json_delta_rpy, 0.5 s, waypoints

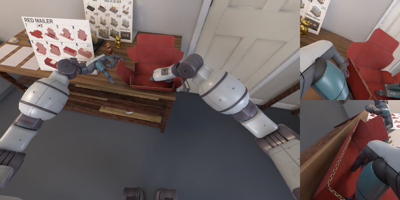R 711 -48 800, 48 -2 -88, 8 100 2, 46, tips 16 13 152, 20 103 154, 9 54 92. L 733 201 865, -12 -89 -43, -98 17 -7, 114, tips 24 37 141, 30 -47 86, 6 -147 145. Base. Camera 213 2 1346, 54 2 -84, 3 -100 0

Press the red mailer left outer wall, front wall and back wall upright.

{"right": {"position": {"x": 1.8, "y": -0.5, "z": -13.8}, "rotation": {"roll": 0.1, "pitch": 0.7, "yaw": 0.4}, "grip": 0.40, "thumb": {"thumb_x": 5.0, "thumb_y": -0.2, "thumb_z": 1.5}, "index": {"index_x": 1.0, "index_y": 2.3, "index_z": 0.3}, "middle": {"middle_x": 0.0, "middle_y": 0.0, "middle_z": 0.1}}, "left": {"position": {"x": 4.5, "y": -23.1, "z": -60.3}, "rotation": {"roll": 0.5, "pitch": -0.9, "yaw": -0.7}, "grip": 0.98, "thumb": {"thumb_x": -0.3, "thumb_y": 1.2, "thumb_z": -0.2}, "index": {"index_x": 0.0, "index_y": 0.0, "index_z": -0.1}, "middle": {"middle_x": 0.0, "middle_y": -7.8, "middle_z": 0.0}}, "base": {"forward": 0.2, "left": -0.3, "turn_left": 0.0}}
